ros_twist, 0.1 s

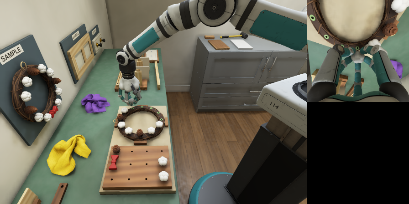R 495 -531 106, 0 0 -100, 58 -81 0, 30, tips 0 -23 146, 21 -7 146, 14 18 145, -14 19 146, -21 -7 146. Base. Camera 657 154 649, -31 -72 -62, -92 40 -1

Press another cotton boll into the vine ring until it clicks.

twist: {linear: {x: -0.003, y: 0.007, z: -0.003}, angular: {x: 0.00, y: 0.00, z: 0.00}}
gripper: {position: 0.015}
thumb: {thumb_x: 0.000, thumb_y: 0.000, thumb_z: 0.000}
index: {index_x: 0.000, index_y: 0.000, index_z: 0.000}
middle: {middle_x: 0.000, middle_y: 0.000, middle_z: 0.000}
ring: {ring_x: 0.000, ring_y: 0.000, ring_z: 0.000}
little: {little_x: 0.000, little_y: 0.000, little_z: 0.000}
cmd_vel: {linear: {x: 0.000, y: 0.000}, angular: {z: 0.00}}
